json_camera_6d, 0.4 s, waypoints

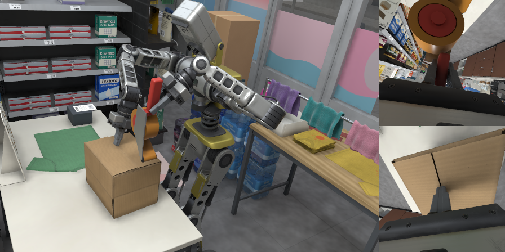R -294 66 1402, -32 92 24, 73 7 68, 0. L -122 -59 1109, -75 66 -7, 56 58 -59, 22. Base. Camera 956, 12 -88 -46
{"right": {"position": [-0.294, 0.066, 1.402], "rotation": [-0.611, -0.388, 0.691, 0.726, 0.074, 0.683], "gripper": 0.000}, "left": {"position": [-0.122, -0.059, 1.109], "rotation": [0.350, 0.481, 0.803, 0.559, 0.581, -0.592], "gripper": 0.022}, "base": [0.000, 0.000, 0.000]}

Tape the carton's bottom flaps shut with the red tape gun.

{"right": {"position": [-0.296, 0.068, 1.404], "rotation": [-0.654, -0.328, 0.682, 0.622, 0.282, 0.731], "gripper": 0.000}, "left": {"position": [-0.122, -0.060, 1.109], "rotation": [0.348, 0.480, 0.805, 0.558, 0.584, -0.589], "gripper": 0.000}, "base": [0.000, 0.000, 0.000]}
